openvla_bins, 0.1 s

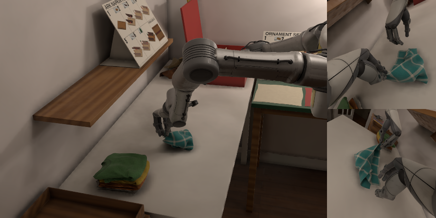R 72 38 1733, 2 90 43, -65 34 -68, 35, tips 14 25 134, 25 76 136, 7 76 135, -11 77 131. L 9 97 1559, 2 88 48, 54 39 -75, 0, tips 17 -43 134, 27 -55 136, 6 -52 135, -11 -51 131. Base. Camera 888, -4 -89 -45

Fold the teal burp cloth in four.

124 134 124 128 116 122 87 128 128 128 128 128 128 128 128 128 128 128 128 128 128 128 128 128 128 0 128 128 128 128 128 128 128 128 128 128 128 128 128 128 128
